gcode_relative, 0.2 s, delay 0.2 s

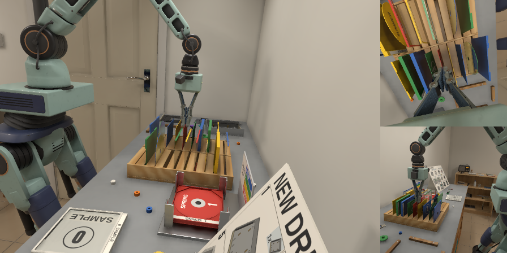R 512 96 936, -1 0 -100, -100 -2 1, 0. Base. Camera 628 -742 1178, -11 95 -29, 99 14 7

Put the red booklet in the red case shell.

G91 G1 X0.6 Y-0.9 Z55.3 A0.0 B-0.1 C-0.4 S0.0
